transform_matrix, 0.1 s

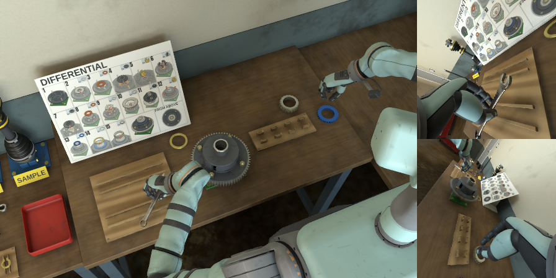R 473 -229 203, 0 0 -100, 58 82 0, 0, tips 12 30 105, 13 48 106, 5 37 63. L 425 342 73, -6 20 -98, -70 -71 -11, 9, tips 13 -28 104, 18 -49 106, 3 -48 105. Base. Camera -87 366 1180, 49 -18 -85, -37 -93 -1
right matrix: -0.816 0.578 0.002 0.473 0.578 0.816 0.002 -0.229 -0.001 0.003 -1.000 0.203; gripper: 0.000; thumb: 0.012 0.030 0.105; index: 0.013 0.048 0.106; middle: 0.005 0.037 0.063
left matrix: 0.712 -0.699 -0.060 0.425 -0.677 -0.707 0.204 0.342 -0.185 -0.105 -0.977 0.073; gripper: 0.009; thumb: 0.013 -0.028 0.104; index: 0.018 -0.049 0.106; middle: 0.003 -0.048 0.105
base: 0.000 0.000 0.000

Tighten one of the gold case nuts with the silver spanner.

right matrix: -0.816 0.578 0.002 0.473 0.578 0.816 0.002 -0.230 0.000 0.003 -1.000 0.203; thumb: 0.013 0.031 0.104; index: 0.013 0.048 0.105
left matrix: 0.766 -0.636 -0.091 0.432 -0.608 -0.763 0.221 0.361 -0.210 -0.114 -0.971 0.068; gripper: 0.000; thumb: 0.014 -0.035 0.102; index: 0.018 -0.043 0.104; middle: 0.004 -0.047 0.104
